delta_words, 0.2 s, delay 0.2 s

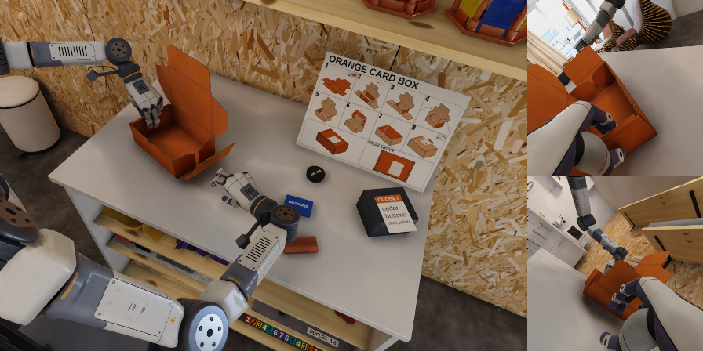R -50 776 585, -49 71 50, -50 -70 51, 35, tips 15 22 124, 23 72 126, 6 72 125, -10 40 66, -22 39 59. L -294 778 835, 9 99 -6, -69 11 71, 5, tips 15 -37 123, 23 -56 124, 6 -56 123, -10 -43 55, -22 -42 51. Base. Camera 823, 6 77 64, 100 -8 0

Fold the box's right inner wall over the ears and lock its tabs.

R left 2 down 5 away 3 tipaway 0 open 1t500500500i500500500r500500500l500500500 L left 1 down 5 tipnear 1 tipleft 1 close 5t503482493i499508497m500506498r500501501l500501501 B500500500
